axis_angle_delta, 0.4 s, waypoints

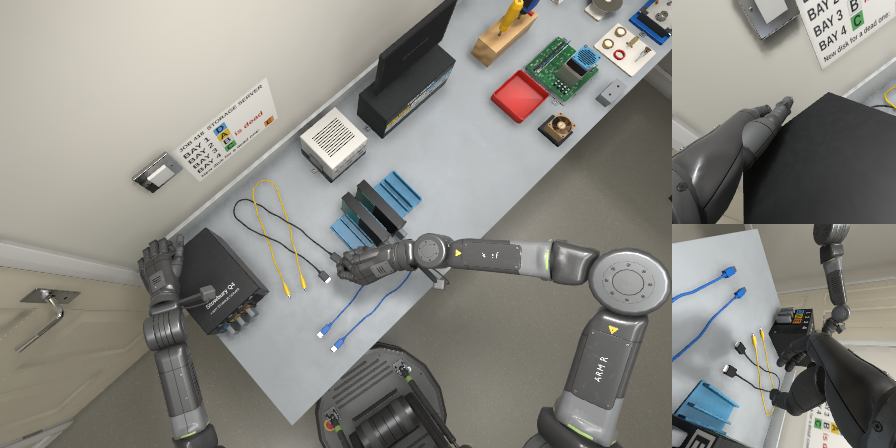R 507 -160 153, 62 12 -77, -17 99 1, 34, tips 15 22 124, 24 71 126, 6 71 125, -10 40 66, -21 39 59. L 735 200 108, 30 -15 -94, -95 1 -31, 0, tips 65 -96 80, 23 -80 105, 5 -84 111, -13 -78 106, -32 -68 91. Base. Camera 420 -53 1069, 19 -12 -97, -54 -84 0

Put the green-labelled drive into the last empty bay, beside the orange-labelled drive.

right position: 5.7 -14.6 -0.1; rotation: -0.32 0.90 -0.30 2.4; gripper: 3.4; thumb: 0.0 0.0 0.0; index: 0.0 0.0 0.0; middle: 0.0 0.0 0.0; ring: 0.0 0.0 0.0; little: 0.0 0.0 0.0
left position: 0.0 -0.1 0.1; rotation: -0.10 -1.00 0.01 0.1; thumb: 0.0 0.0 0.0; index: 0.0 0.0 0.0; middle: 0.0 0.1 0.0; ring: 0.0 0.1 0.0; little: 0.0 0.1 0.0
base: 0.0 0.0 0.0
